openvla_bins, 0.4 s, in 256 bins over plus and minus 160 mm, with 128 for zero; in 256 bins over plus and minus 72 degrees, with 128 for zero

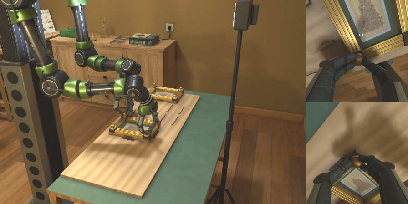R -29 130 1328, -6 92 40, -86 16 -49, 13, tips 0 -18 144, 12 11 146, -12 12 146. L -144 54 1494, 7 89 46, -78 34 -52, 13, tips 0 19 144, 12 -11 145, -12 -11 146. Camera 1572, -1 -90 -43

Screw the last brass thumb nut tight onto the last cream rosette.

127 128 128 127 88 110 34 128 123 130 128 132 129 128 133 130 128 128 128 127 89 110 32 128 133 130 128 124 129 128 123 130
